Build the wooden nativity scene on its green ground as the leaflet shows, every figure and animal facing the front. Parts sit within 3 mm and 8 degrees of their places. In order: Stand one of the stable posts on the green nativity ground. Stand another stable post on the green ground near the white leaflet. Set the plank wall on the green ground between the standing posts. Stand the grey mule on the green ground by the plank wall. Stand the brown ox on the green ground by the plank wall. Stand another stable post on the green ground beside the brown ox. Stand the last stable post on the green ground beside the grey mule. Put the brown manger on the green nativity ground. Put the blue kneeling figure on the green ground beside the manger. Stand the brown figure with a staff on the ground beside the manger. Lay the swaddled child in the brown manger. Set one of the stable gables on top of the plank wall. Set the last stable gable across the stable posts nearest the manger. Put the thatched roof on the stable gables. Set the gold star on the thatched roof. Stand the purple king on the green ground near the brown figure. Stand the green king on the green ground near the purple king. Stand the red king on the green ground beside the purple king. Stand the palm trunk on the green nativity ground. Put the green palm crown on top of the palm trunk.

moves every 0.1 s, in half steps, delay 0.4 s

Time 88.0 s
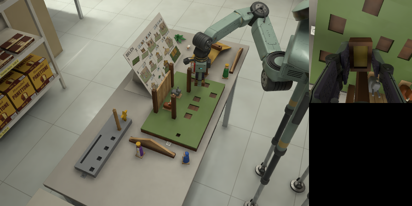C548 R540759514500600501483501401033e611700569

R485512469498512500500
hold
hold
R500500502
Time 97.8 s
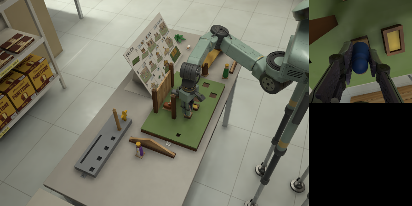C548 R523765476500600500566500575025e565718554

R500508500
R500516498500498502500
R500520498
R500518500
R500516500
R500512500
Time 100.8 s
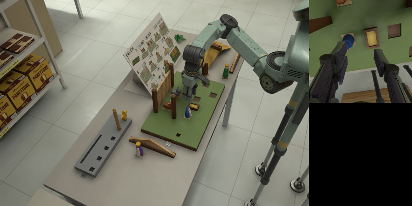C548 R527748485499600500560501580048e576707559

R548514610500480498500e617512524
R548516612500478498500e617504512
R544518608502478500500e602510504
R542518613502480500500e600504496
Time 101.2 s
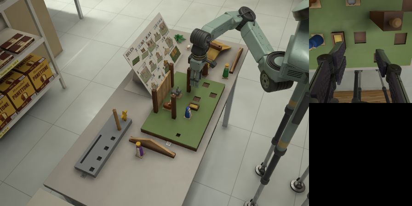C548 R537745507498600500548501588050e601704569

R536520611502480498500e586508495
R532518605502480498500e564518496
R527516585502484498500
R518512561502488500500
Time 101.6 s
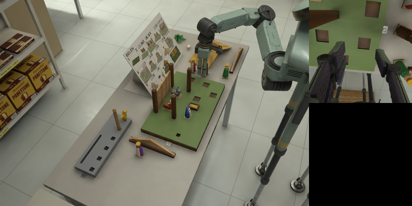C548 R547748531499600500533501594050e626707572

R509506534
hold
hold
hold
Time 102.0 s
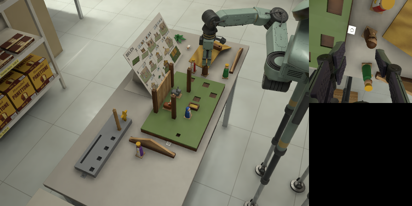C548 R555752553500600499520501598050e641710571

hold
hold
R498500500
hold
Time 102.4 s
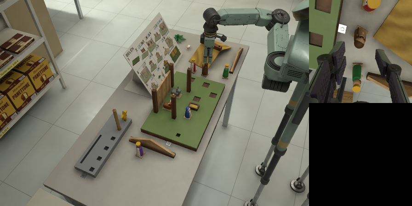C548 R556753557500600500517500598050e643712571

hold
hold
R498498498
R494500498
R494526498
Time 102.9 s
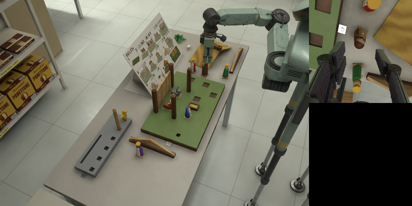C548 R556753557500600501517500598050e643712571

R494554500
R496564500
R496560500498498500500
R498548500
R500540500500500500500
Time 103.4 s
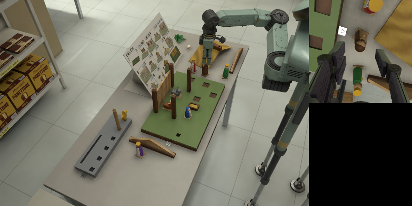C548 R555755557500600501518499598050e642713572

R500530500
R500524500
R500514498
hold
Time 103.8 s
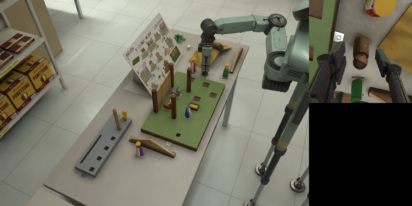C548 R554768557500600500517500599050e642719573

R500500500
R500500502500500500460
R500500502500500500460
R500500500500500500460
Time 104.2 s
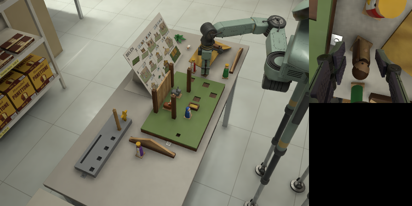C548 R554773557500600500517500599050e642722573

R500500500500500500460
R500500500500500500462
hold
hold
hold
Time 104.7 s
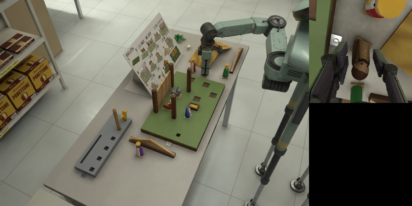C548 R554773557500600500517500599038e642722573

hold
hold
hold
hold
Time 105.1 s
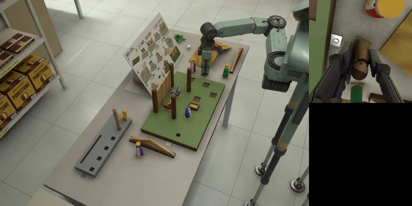C548 R554773557500600500517500599026e642722573

R500478498500502500500
R500458494500508500500
R499456486500520500500
R497464478500536500500
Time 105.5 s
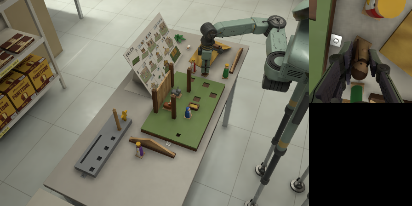C548 R554773557500600500517500599025e642722573

R497470466500552500500
R494472458500564500500
R494478454500568500500
R494484452498570502500
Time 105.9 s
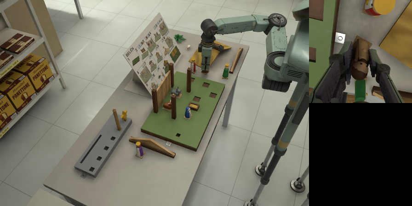C548 R554766556500600500524500597025e642718573

R492490452498570502500e488458490
R492492450498570500500e484452489
R492496450500572500500
R492498450500572502500e478478495
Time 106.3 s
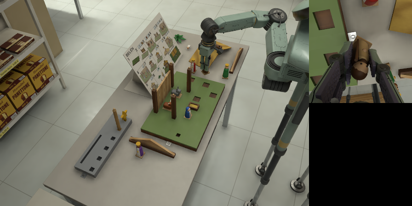C548 R553760547500600501563500577025e639710572

R492500450498570502500e472496501
R490500450498568500500e466506507
R490500450498570500500e464502505
R490502450498572500500e460504503
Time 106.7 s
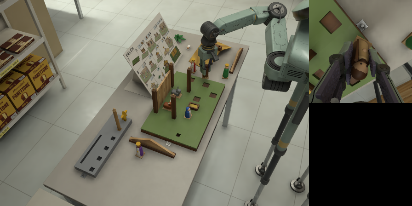C548 R551759537499600501593500536025e636700569

R488502452498570502500e460502501
R484504453498572502500e454506502
R482504455500572500500e450500500
R480506457498572500500e446506498
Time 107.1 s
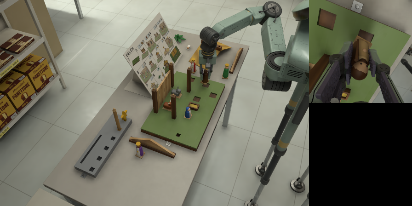C548 R549759526499600501599501484025e629700570

R476506459498570500500e446506498
R475508461498570500500e448496492
R473508465498566500500e446506492
R473508469498562500500e450506490
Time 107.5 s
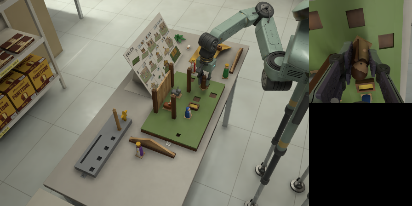C548 R546759516499600501577501436025e619700570

R475508477500552500500e462494489
R479506483500538500500e468500491
R490502490500520500500e482508499
hold
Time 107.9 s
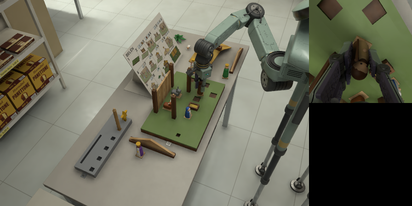C548 R541761507499600500536501407025e607701569

R500500500500502500500
hold
hold
R500508500
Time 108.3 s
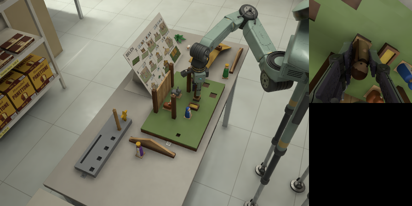C548 R536762503500600500508500400025e600701568

R500516500498502500500
R500518500
R500518500
R500516500
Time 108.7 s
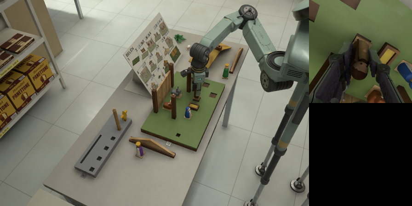C548 R536762503500600500507500400025e600701568

R500512500
R500506500
hold
hold
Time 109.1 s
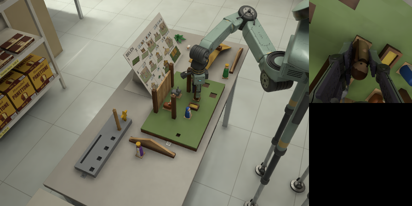C548 R536766503500600499506499400025e600703568

R500502500500500500517
hold
hold
R500500500
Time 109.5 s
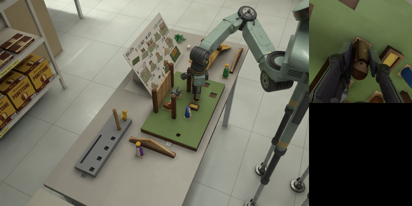C548 R536767503500600500506500400025e600703568

hold
hold
hold
hold
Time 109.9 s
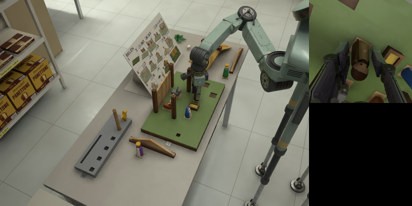C548 R537768503500600500506500400041e599703568

R502484500
R506468502500498500500
R522466509500490500500
R541476519500480500500
R553486540500474500500
R558494562500468500500
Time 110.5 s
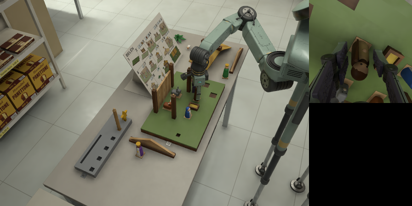C548 R537767503500600500506500400042e600703568

R551498590500466500500
R540498611500468500500
R524498619500472498500
R514500622500472498500e574524497
